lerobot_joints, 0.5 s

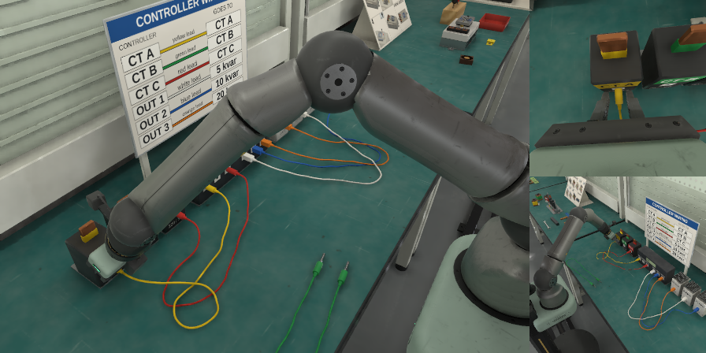R joints -24 54 14 82 117 -30 82, 667 329 57, 53 0 -85, -1 -100 0, 30. Torso joints 504. Base. Camera 139 584 684, 44 -65 -62, -83 -56 0
{"j1.pos": -23.9, "j2.pos": 53.6, "j3.pos": 14.2, "j4.pos": 82.4, "j5.pos": 117.0, "j6.pos": -30.4, "j7.pos": 82.2, "grip.pos": 28, "t1.pos": 504.1, "forward.pos": 0.0, "left.pos": 0.0, "turn_left.pos": 0.0}

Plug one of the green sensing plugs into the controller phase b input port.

{"j1.pos": -25.0, "j2.pos": 47.7, "j3.pos": 13.9, "j4.pos": 88.8, "j5.pos": 117.1, "j6.pos": -31.3, "j7.pos": 85.9, "grip.pos": 28, "t1.pos": 504.1, "forward.pos": 0.0, "left.pos": 0.0, "turn_left.pos": 0.0}
